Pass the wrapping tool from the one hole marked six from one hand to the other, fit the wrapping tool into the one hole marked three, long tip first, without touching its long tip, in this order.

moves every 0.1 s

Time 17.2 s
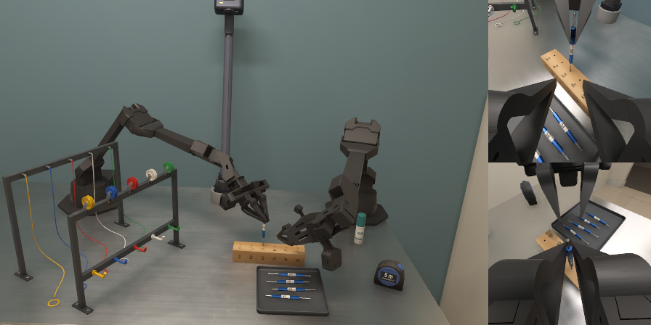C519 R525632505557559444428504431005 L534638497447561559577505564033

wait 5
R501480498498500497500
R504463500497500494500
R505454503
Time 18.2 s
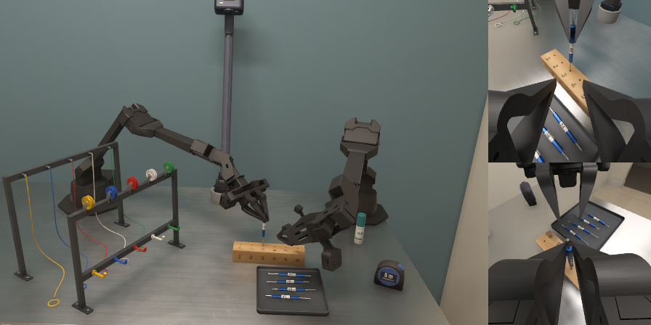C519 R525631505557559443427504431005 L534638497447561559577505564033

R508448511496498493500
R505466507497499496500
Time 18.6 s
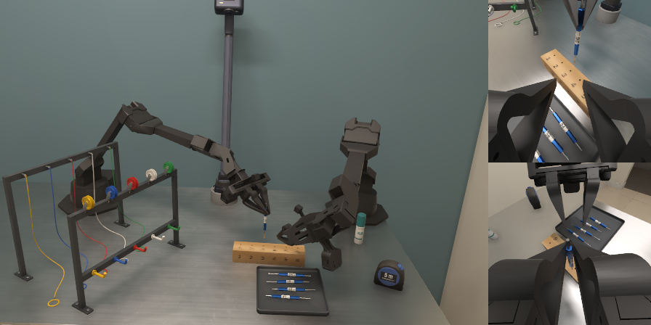C519 R526628507558559443428504431005 L534638497447561559577505564033

R499494496
R499497495
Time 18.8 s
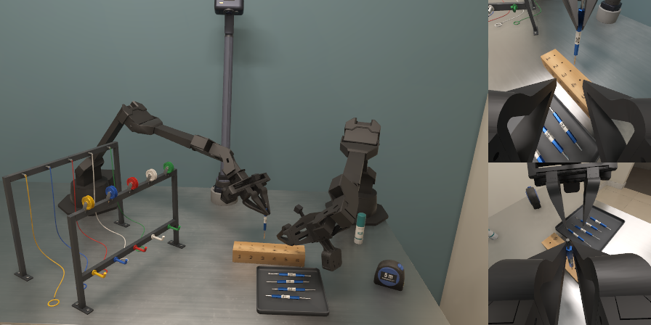C519 R526628507558559443428504431005 L534638497447561559577505564033

R498498493
hold
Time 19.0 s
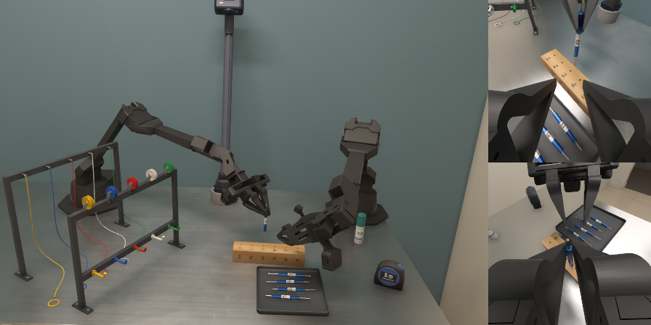C519 R526629507558558444428505430005 L534638497447561559577505564033

hold
R498493495
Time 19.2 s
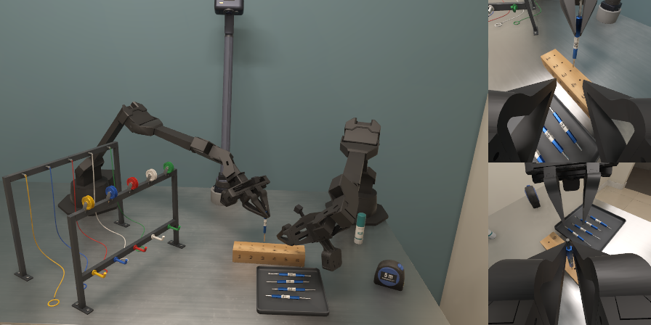C519 R525630507558558443428504431005 L534638497447561559577505564033

hold
hold
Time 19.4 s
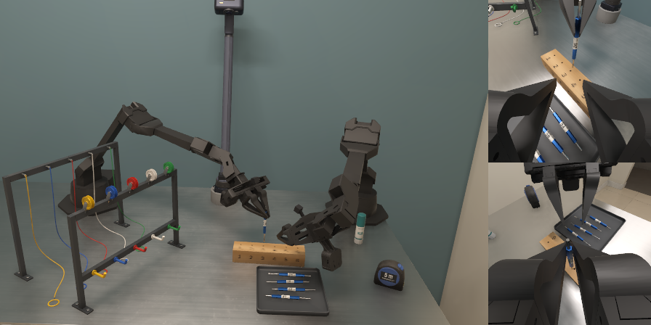C519 R525630507558558443428505431005 L534638497447561559577505564033

hold
hold
R498493496
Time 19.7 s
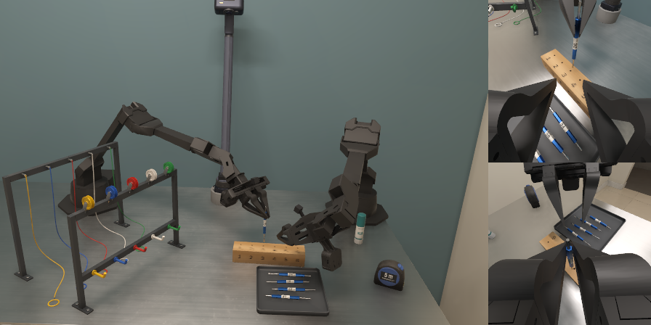C519 R525630507558558443428504431005 L534638497447561559577505564033

R497495494
R496496493
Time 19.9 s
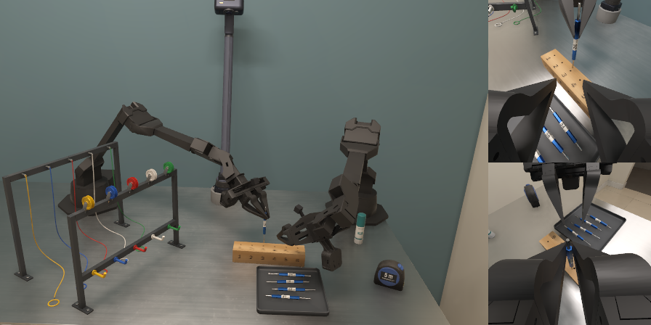C519 R525631507558558444428505430005 L534638497447561559577505564033

R496496492
R496496492
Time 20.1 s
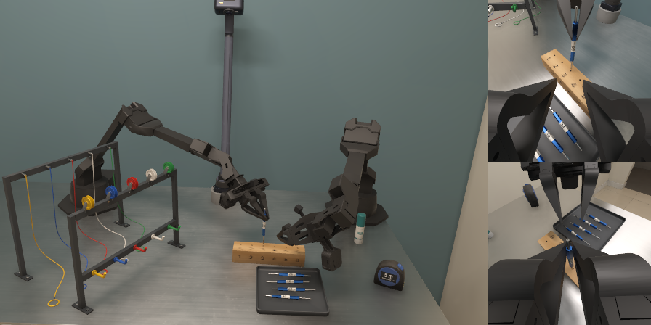C519 R525631506558558443428505431005 L534638497447561559577505564033

R497496494
R498496495
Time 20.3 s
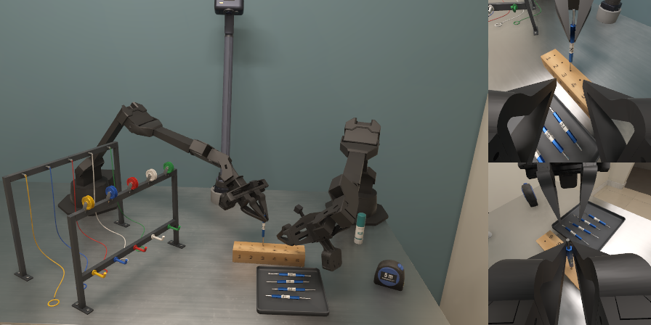C519 R524632505558558443428505431005 L534638497447561559577505564033

R499495496
R499496496
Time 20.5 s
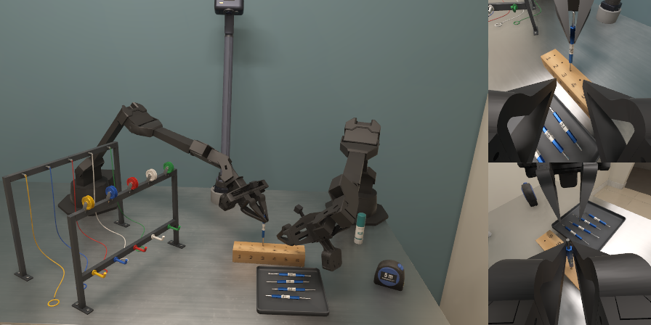C519 R525632505558558443428505431005 L534638497447561559577505564033

R498497496
R498498496
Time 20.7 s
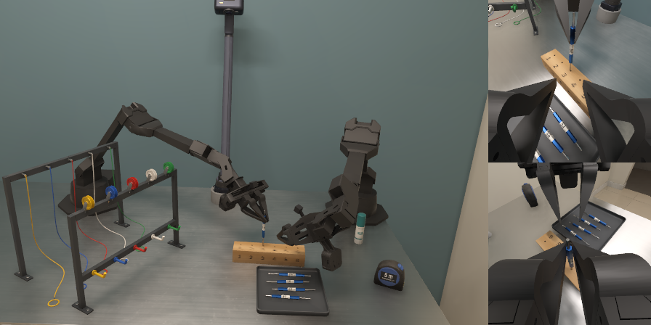C519 R525632505559558443428505430005 L534638497447561559577505564033

R498500496
hold
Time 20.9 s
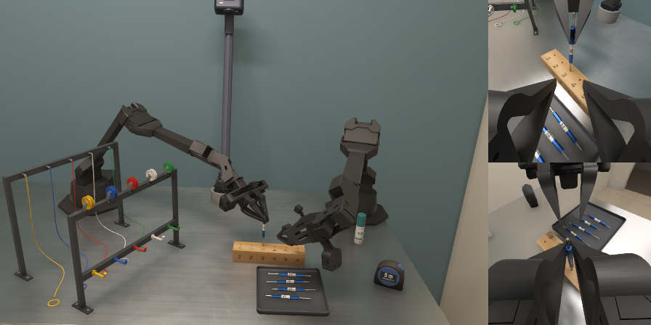C519 R525632505559557443428505430005 L534638497447561559577505564033

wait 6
R501481498498500497500
R504463500497500495500
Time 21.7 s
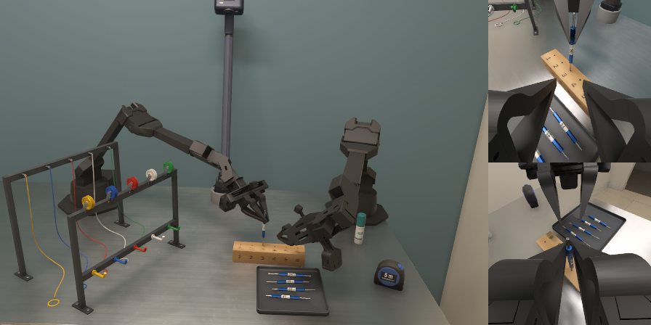C519 R525632505559557443429505430005 L534638497447561558577505564033

R506455503496500494500
R507449506
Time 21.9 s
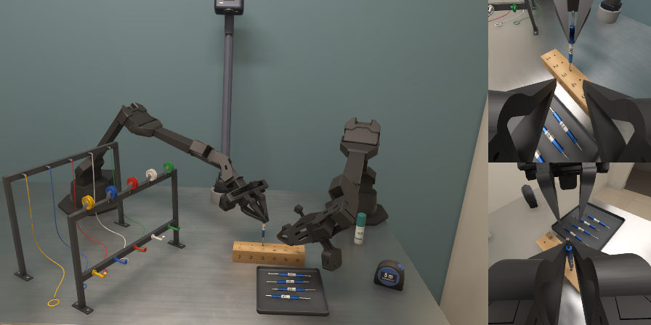C519 R525632505559557443428505431005 L534638497447561558577505564033

R508446510495499493500
R507448512
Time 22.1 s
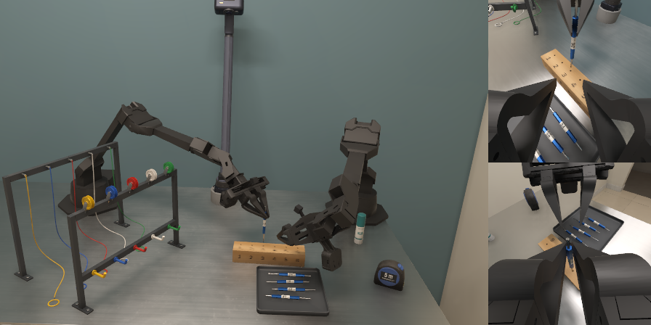C519 R525629506559556442428505431005 L534638497447561558577505564033

R504464507497499495500
R499483501498500498500
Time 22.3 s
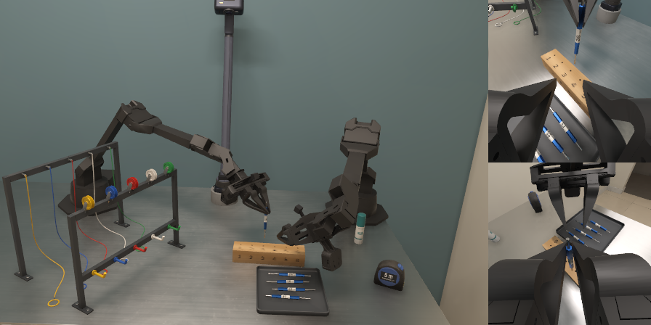C519 R526627507560556442428505430005 L534638497447561558577505564033

R497492497499500499500
R496496496
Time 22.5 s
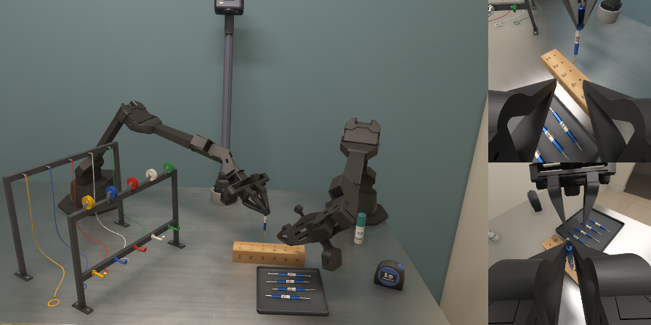C519 R525628507559556442428504430005 L534638497447561558577505564033

R497497495
R497497493
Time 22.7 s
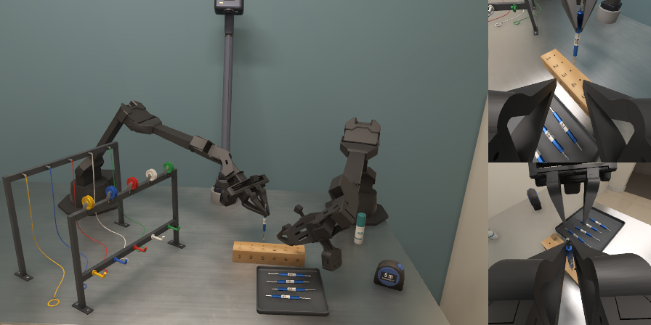C519 R525629507560556443429504430005 L534638497447561558577505564033

hold
hold
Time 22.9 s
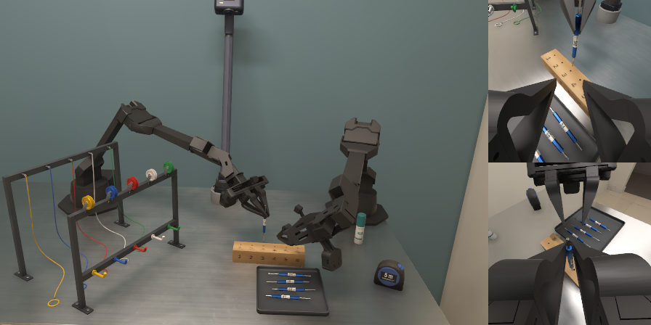C519 R525629507560556442429504430005 L534638497447561558577505564033

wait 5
R499493496
R498495495
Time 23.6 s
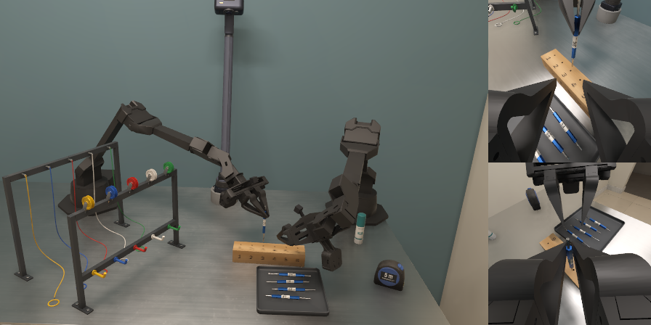C519 R525630507560556442429504430005 L534638497447561558577505564033

R499496495
R498497494
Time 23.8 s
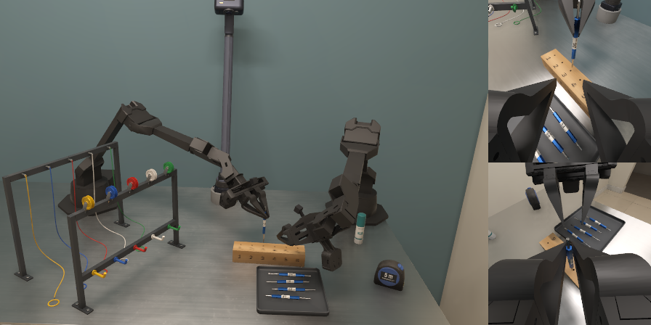C519 R525630506560556443429504430005 L534638497447561558577505564033

R498497494
R498496494
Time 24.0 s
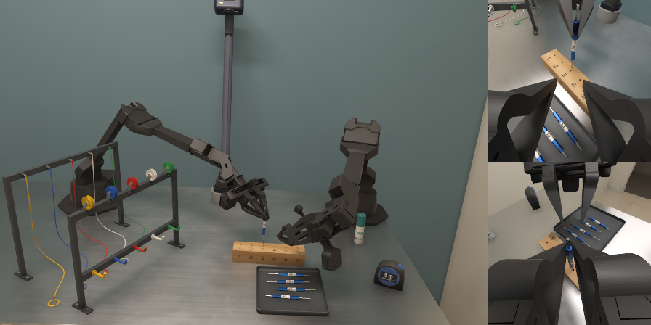C519 R525631506560556442429504430005 L534638497447561558577505564033

R499495495
hold
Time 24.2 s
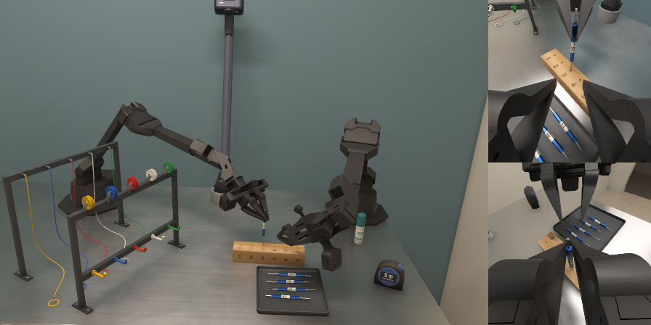C519 R525632506560556442429504430005 L534638497447561558577505564033

hold
hold
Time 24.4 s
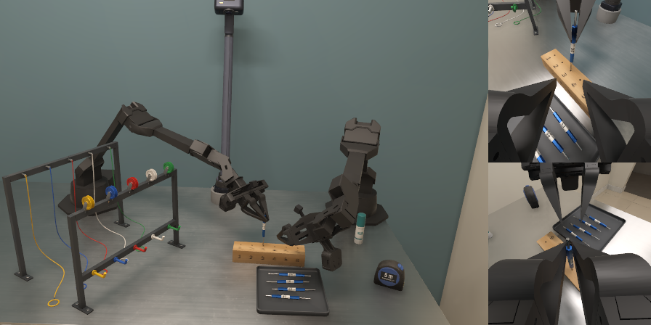C519 R525632506560556442429504430005 L534638496447561558577505564033

R499491496
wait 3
R500491496
hold
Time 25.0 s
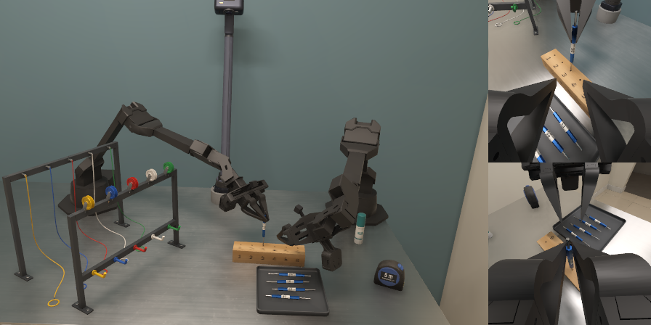C519 R525632506560556442429504430005 L534638496447561558577505564033

R500492496499501497500
R500493496
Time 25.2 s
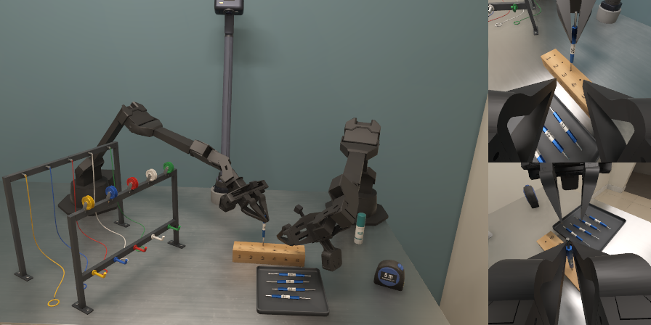C519 R525632506560556442429504430005 L534638496447561558577505564033

R500494496
R499495497
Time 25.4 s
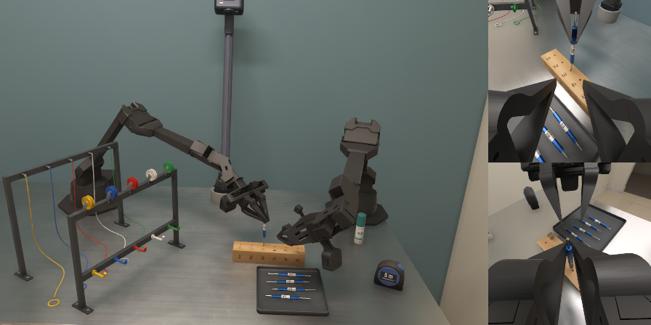C519 R525632506560555442428505430005 L534638496447561558577505564033

R499496497499500499500
hold
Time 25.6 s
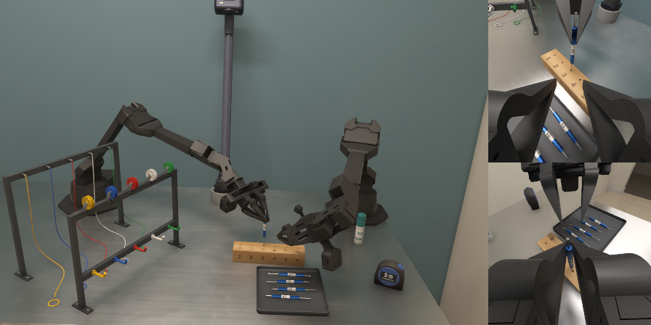C519 R525632506560555442429505430005 L534638496447561558577505564033

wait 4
R499487498499500498500
R500478498498500497500
R500471498497500496500
R500467498497500495500
R501471498
R501477498498500496500
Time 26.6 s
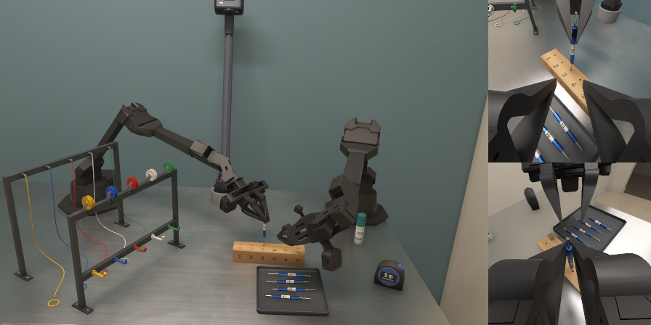C519 R525632505560555442429505430005 L534638496447561558577505564033

R501481498498500497500
R501484498
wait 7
R503472499498500496500
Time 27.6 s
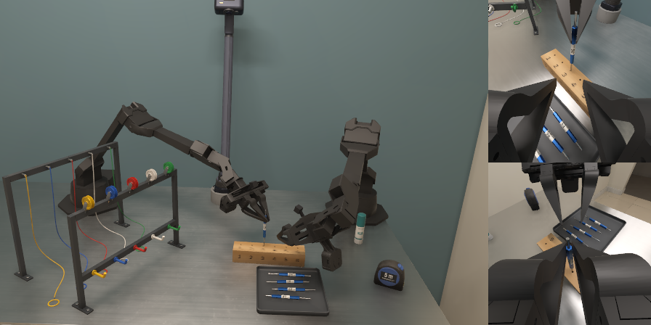C519 R525632505560554442429504430005 L534638496447561558577505564033

R504461501497500494500
R505454504
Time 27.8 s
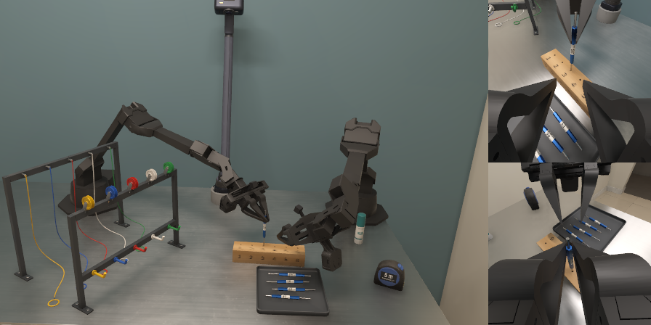C519 R525632505560555442428505430005 L534638496447561558577505564033

R506448507496499494500
R507445510
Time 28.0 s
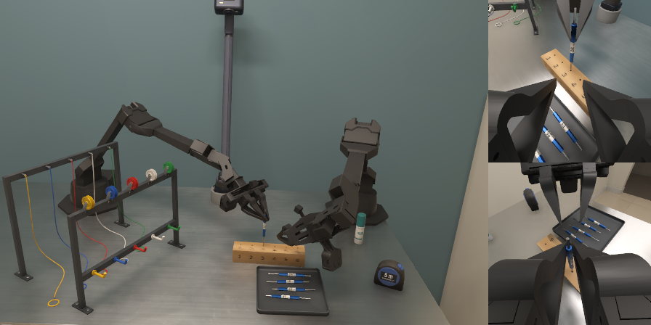C519 R525631505560555441428505431005 L534638496447561558577505564033

R507449511
R504466506498499496500
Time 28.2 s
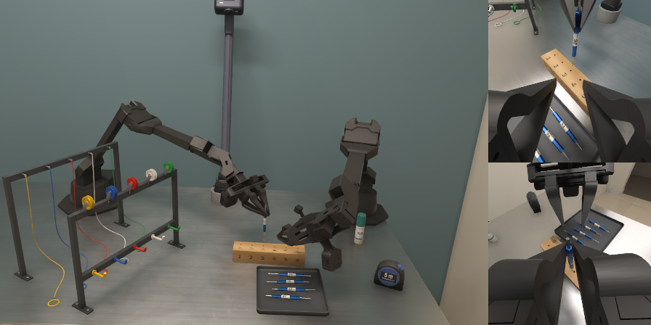C519 R525628507560554442428505430005 L534638496447561558577505564033

R501484500498500498500
R499491495499500498500
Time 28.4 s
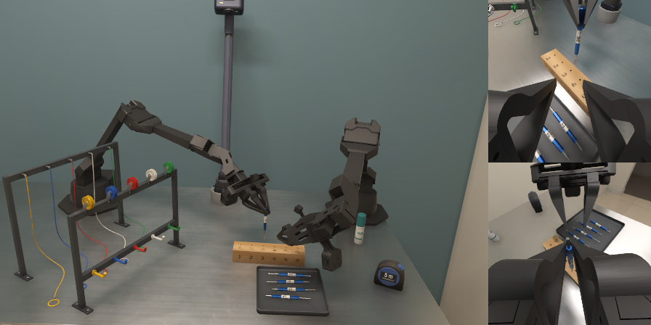C519 R526628508560555442428504430005 L534638496447561558577505564033

R499494494
R498497494
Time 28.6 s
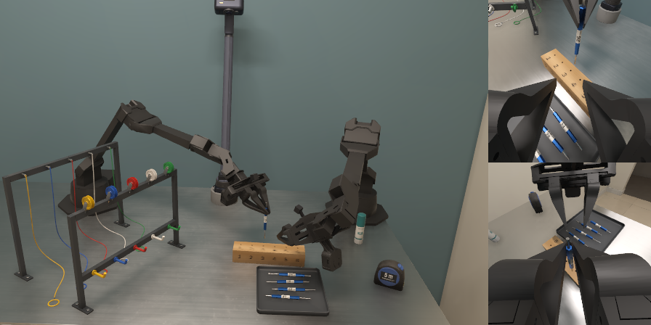C519 R526627508561554442429504430005 L534638496447561558577505564033

R497500493
hold
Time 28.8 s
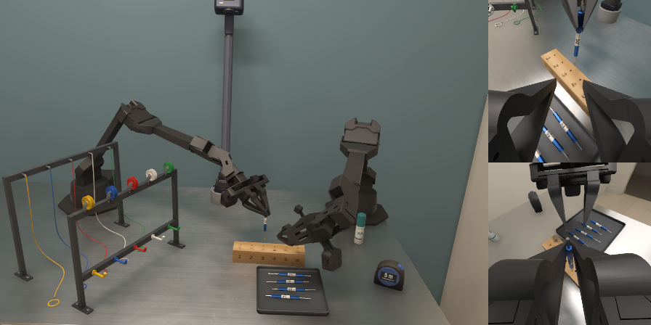C519 R526629507561554442429505430005 L534638496447561558577505564033

hold
hold
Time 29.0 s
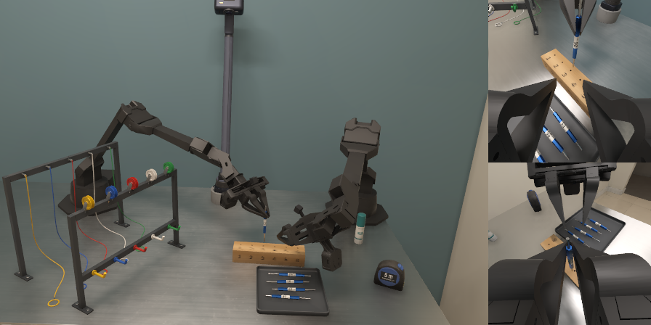C519 R525630507561555442429505430005 L534638496447561558577505564033

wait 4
R498493496
R498495495
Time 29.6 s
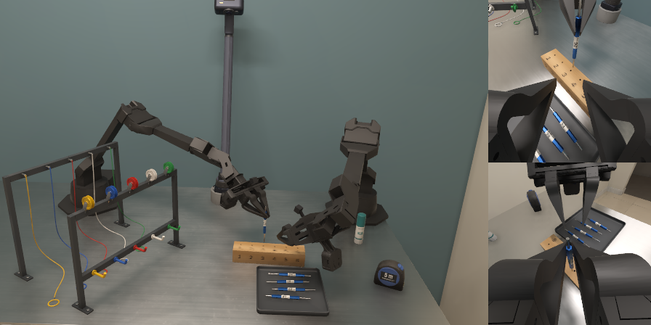C519 R525630507561554442429505430005 L534638496447561558577505564033

R497496494
R497497493
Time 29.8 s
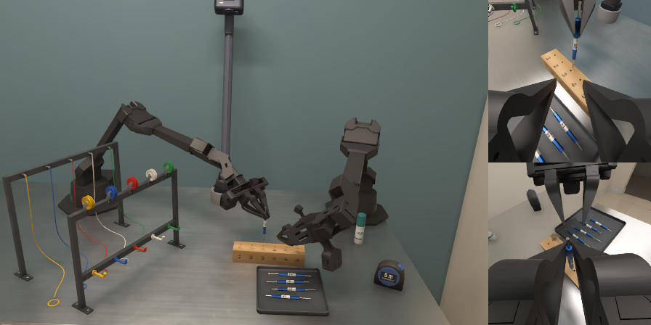C519 R525631507561554442429505430005 L534638496447561558577505564033

R497497493
R497496493
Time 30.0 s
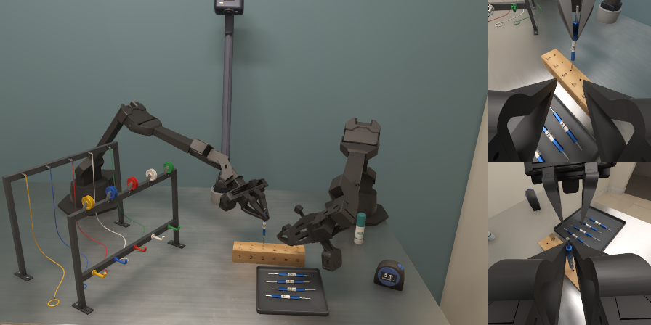C519 R525631506561554442429505430005 L534638496447561558577505564033

R498496495
R498496495
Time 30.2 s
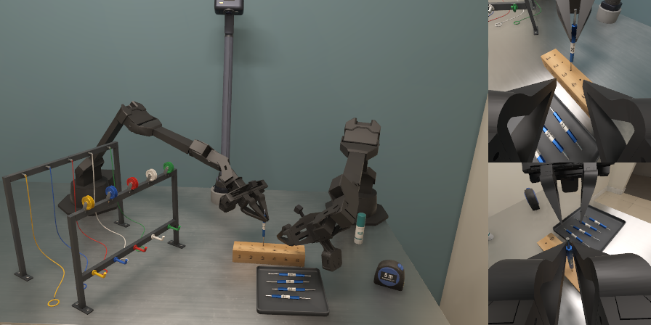C519 R525632506561554442429505430005 L534638496447561558576505564033

R498496496
R498497496
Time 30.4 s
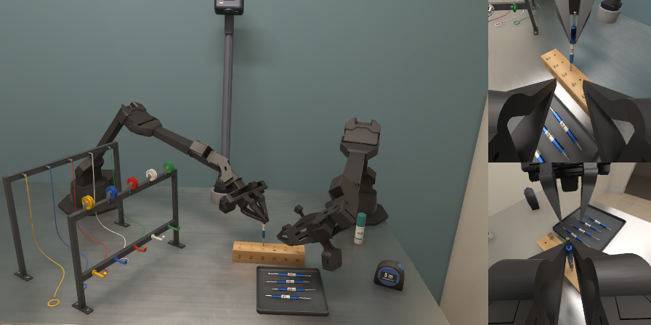C519 R525633506561554442429505430005 L534638496447561558576505564033

R499497496
R499498496
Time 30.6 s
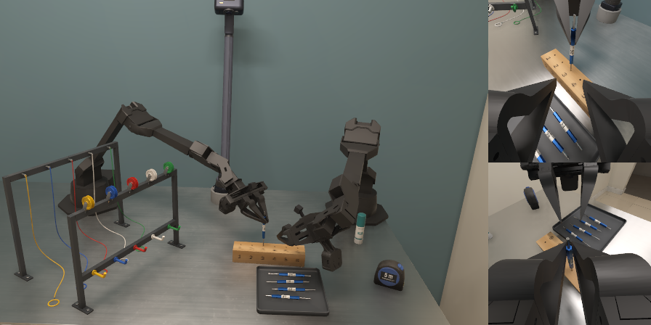C519 R525633506561554442429505430005 L534638496447561558576505564033

hold
hold
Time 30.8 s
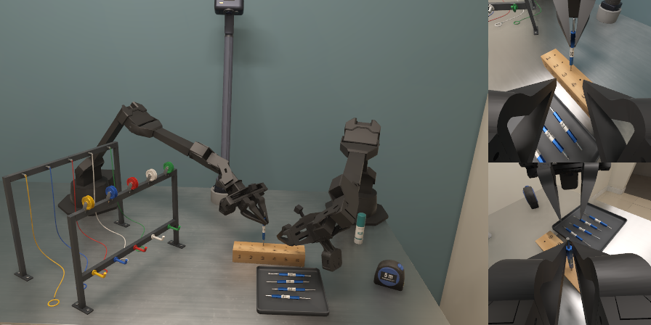C519 R525634506561554442429505430005 L534638496447561558576505564033

hold
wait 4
R499494496
